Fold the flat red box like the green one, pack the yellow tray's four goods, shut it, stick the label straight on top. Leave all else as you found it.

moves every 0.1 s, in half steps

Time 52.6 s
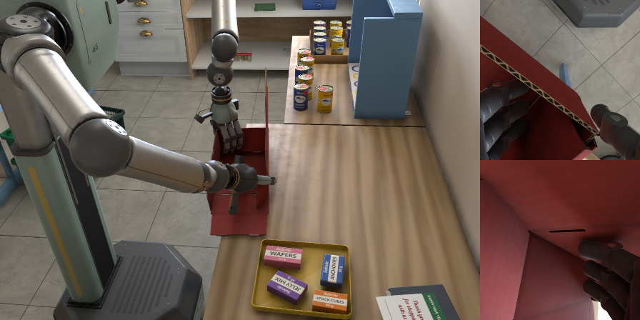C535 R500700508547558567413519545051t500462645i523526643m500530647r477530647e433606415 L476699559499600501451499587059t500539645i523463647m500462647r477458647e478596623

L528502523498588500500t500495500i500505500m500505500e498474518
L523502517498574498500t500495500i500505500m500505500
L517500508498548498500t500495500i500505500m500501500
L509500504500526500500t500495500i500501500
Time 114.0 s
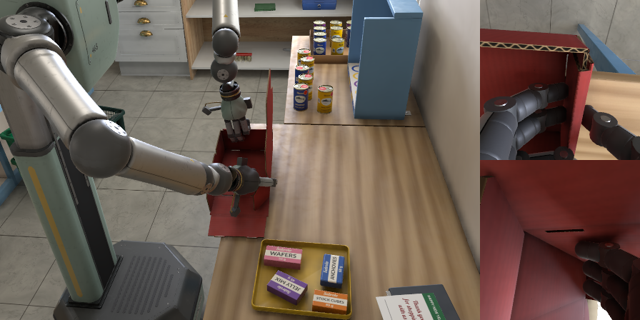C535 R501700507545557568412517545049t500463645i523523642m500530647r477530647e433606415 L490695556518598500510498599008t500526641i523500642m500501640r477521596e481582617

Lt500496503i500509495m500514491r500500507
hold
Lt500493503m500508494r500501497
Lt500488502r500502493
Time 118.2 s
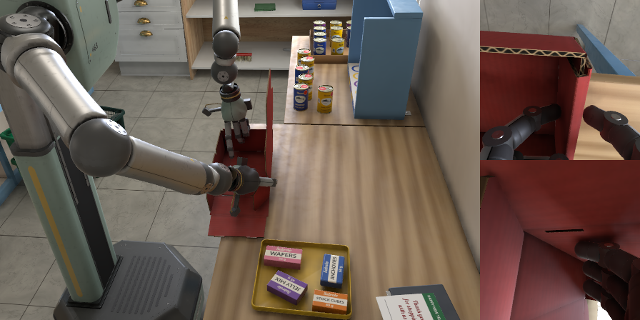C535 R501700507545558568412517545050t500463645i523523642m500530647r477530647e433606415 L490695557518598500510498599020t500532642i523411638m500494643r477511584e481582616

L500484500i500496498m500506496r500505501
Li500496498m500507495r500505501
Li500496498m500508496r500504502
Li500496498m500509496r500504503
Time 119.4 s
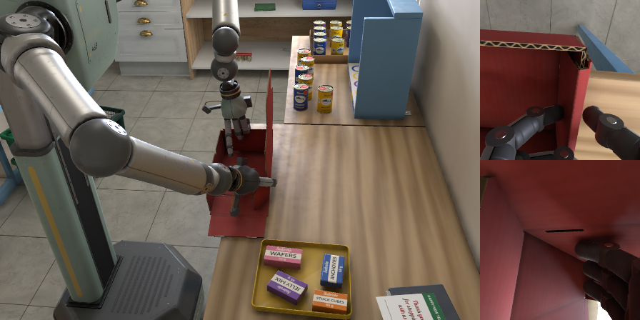C535 R501700507545557568412517545050t500463645i523523642m500530647r477530647e433606415 L489694556517599499512500599016t500531640i523402633m500497642r477521597e480581617

L498498510474508515500m500499497
L495498511469510520500
L494496511469514520500m500503498e471506577
L490496506480518516500m500507499e480502545
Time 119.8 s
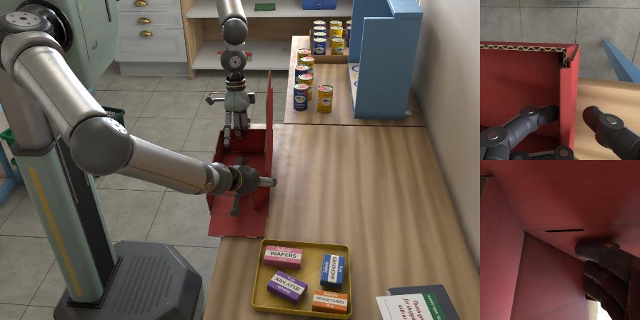C535 R501700507545558568412517545050t500463645i523523642m500530647r477530647e433606415 L488693557503597478518522596021t500531640i523402633m500492642r477522597e475583633

L485498505493524513500m500507501e493502513
L472502504500532510500e501498494
L471500504501536506500m500508500
L472502506501532504500m500511497
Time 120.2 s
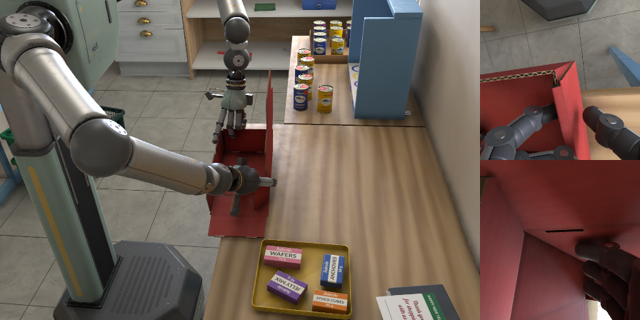C535 R501700507545557568412517545050t500463645i523523642m500530647r477530647e433606415 L483693558492597477538524589019t500531640i523402633m500495645r477522597e475581634

L476502505503526503500m500512494
L485502503513514499500m500509494
L491504502522506493500m500505496
L494504501532502485500m500501497
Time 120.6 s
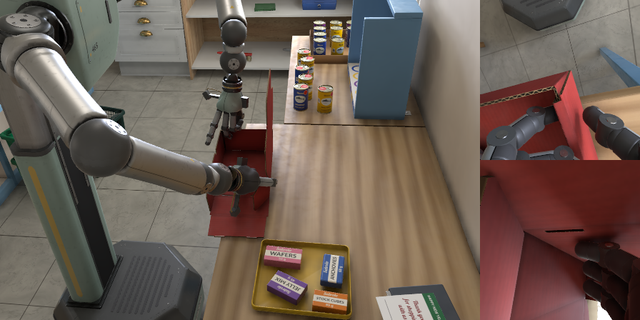C535 R501700507545557568412516545050t500463645i523523642m500530647r477530647e433606415 L480693558493599489547513588017t500531640i523402633m500497643r477522597e477580628

L494506501542500478500m500499498
L496506501539500480500m500498498
L498504502533500483500m500500497e513490394
L500502508523500487500m500503497
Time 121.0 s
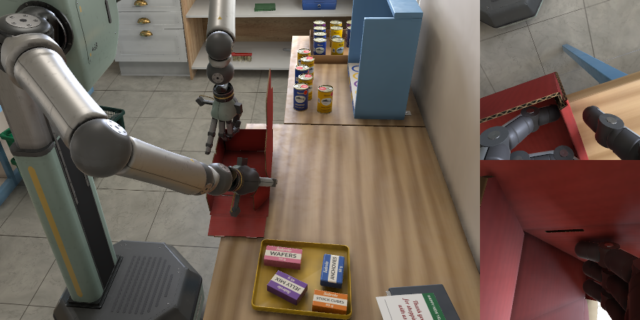C535 R501700507545557568412517545050t500463645i523523642m500530647r477530647e433606415 L480694558506599513546486588020t500531640i523402633m500493642r477522597e482577606

L503500515516500491500m500506498
L504500517509500496500m500509499
L504502517m500507501
Lm500507501
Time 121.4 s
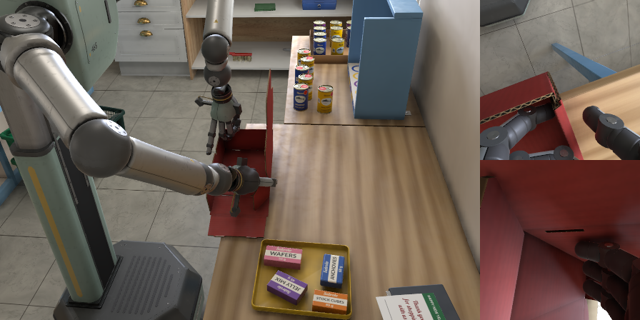C535 R501700507545557568412517545050t500463645i523523642m500530647r477530647e433606415 L481693559510598519546478586025t500531640i523402633m500489645r477522597e482576601

L501504515m500509499
Lm500512496
Lm500516493
Lt500502503m500498499
Lt500492506m500493499
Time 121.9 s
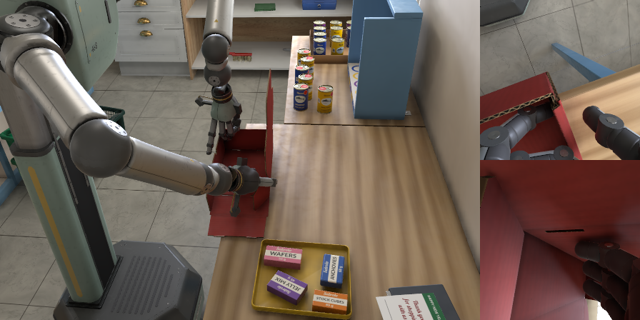C535 R501700507545557568412517545050t500463645i523523642m500530647r477530647e433606415 L481693560510598519546478586026t500531641i523402633m500488645r477522597e482576601

Lm500493498
Lt500488503m500493498
Lt500483499m500491499
Lt500481498m500487502
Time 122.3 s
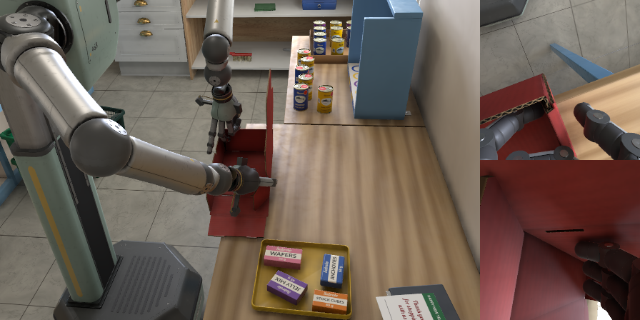C535 R501700507545557568412517545050t500463645i523523642m500530647r477530647e433606415 L481693561510597520546478586027t500521646i523402633m500476644r477522597e482576601

Lm500488503r500500501
Lm500495503
Lt500496499m500504503r500500502
Lt500497498m500508502
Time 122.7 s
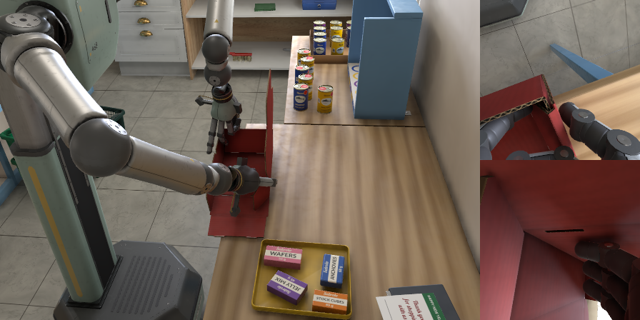C535 R501700507545557568412517545050t500463645i523523642m500530647r477530647e433606415 L481693561510597520546478586025t500508644i523402633m500465647r477522597e482576602

hold
hold
hold
hold
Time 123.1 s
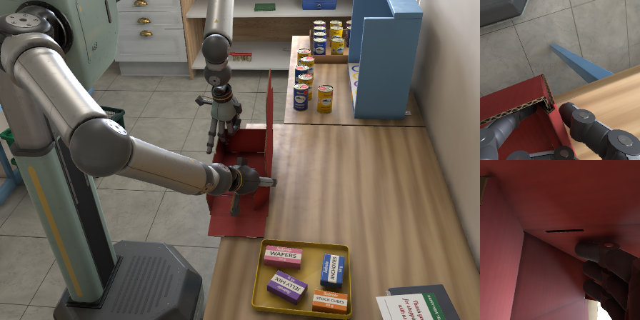C535 R501700507545557568412517545050t500463645i523523642m500530647r477530647e433606415 L481693561510597520546478586021t500508644i523402633m500469649r477522597e482576602

L505500505502500498500
L510500510
L515498514r500499500
L521498517t500497500r500500499
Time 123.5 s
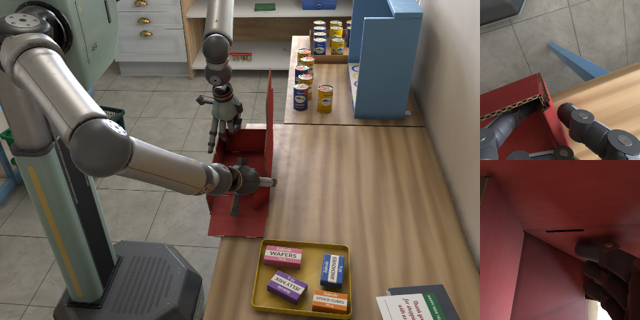C535 R501700507546557568412517545050t500463645i523523642m500530647r477530647e433606415 L482693562511597521546477586020t500507643i523402633m500469649r477522598e482576602

L519498516502500500500t500499500
L516498512502500498500
L515500507t500501500
L513502505
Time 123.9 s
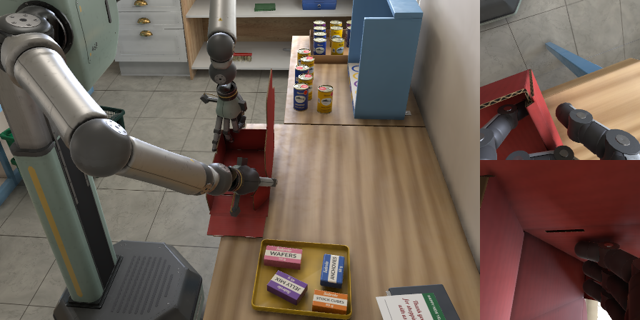C535 R501700507546557568412517545049t500463645i523523642m500530647r477530647e433606415 L485693564511597522546476585021t500505643i523402633m500467650r477522597e482575603

L511502505i500496496
L509504504i500495495
Li500495495
L505502503i500498498
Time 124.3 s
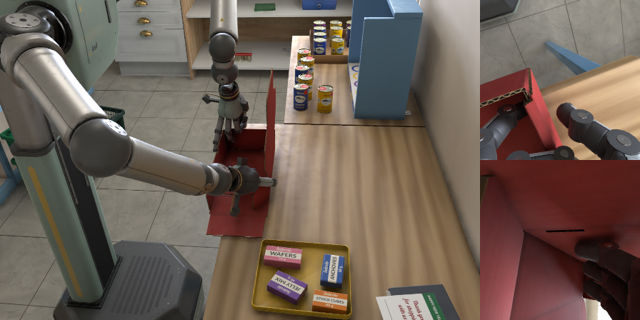C535 R501700507546557568412517545049t500463645i523522642m500530647r477530647e433606415 L486693564511597522546476585022t500506643i523399630m500467650r477522597e482576603

Li500503502r500500501
Li500508506
hold
L503506503
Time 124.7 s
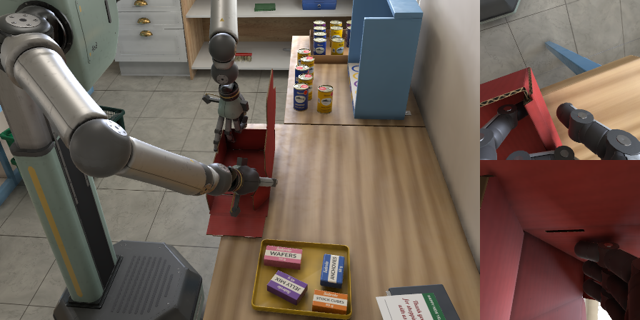C535 R501700507546557568412517545049t500463645i523522642m500530647r477530647e433606415 L486693564511597522546476585021t500506643i523403633m500467650r477522597e482576603

L503510505
L501512504
L501512506i500501501r500498503
L501512506502494500500r500497505
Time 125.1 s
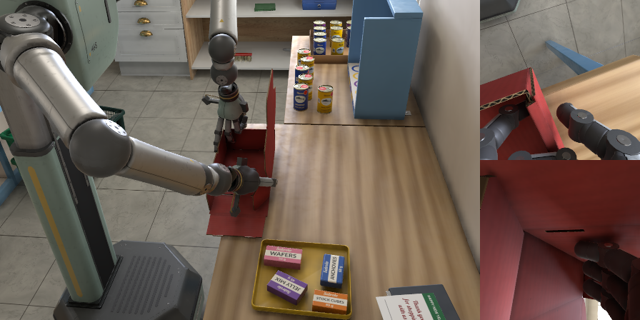C535 R501700507546557568412517545049t500463645i523522642m500530647r477530647e433606415 L486694564511597521546476586020t500506643i523404634m500468649r477523594e482576603

L499512506502490500500m500504500r500496508
L499512506502486500500i499500500r500495511
L499512504502482502500m501503500r500494512
L499512504502478502500
